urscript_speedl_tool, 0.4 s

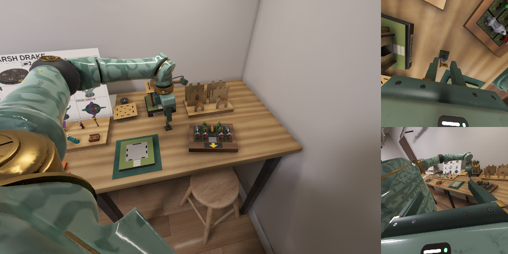R 291 186 47, -86 7 51, 51 12 85, 110. L -94 463 547, 0 100 0, 36 0 -93, 29. Base. Head 41 44. Camera 1383, 0 69 72, 100 0 0

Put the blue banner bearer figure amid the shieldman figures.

speedl(in_tool([0.000, 0.000, 0.000, 0.00, 0.00, 0.00]), a=5) # right
rq_move(0) # right
speedl(in_tool([0.000, 0.000, 0.073, 0.01, 0.00, -0.01]), a=5) # left
rq_move(187) # left
set_base([0.000, 0.000, 0.000])
set_head([0.00, 0.00])
